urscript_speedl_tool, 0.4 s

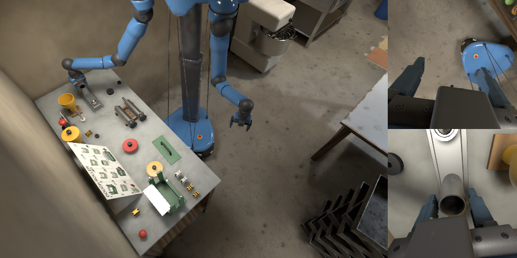R -785 1253 1086, 0 100 0, -69 0 -72, 54. L 298 1206 732, 0 100 0, -97 0 26, 94. Base. Camera 1380, 1 86 51, 100 -1 0

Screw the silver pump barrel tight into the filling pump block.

speedl(in_tool([0.002, -0.001, 0.000, 0.00, -0.01, -1.58]), a=5) # right
rq_move(165) # right
speedl(in_tool([0.000, 0.000, 0.000, 0.00, 0.00, 0.00]), a=5) # left
rq_move(0) # left
set_base([0.000, 0.000, 0.000])
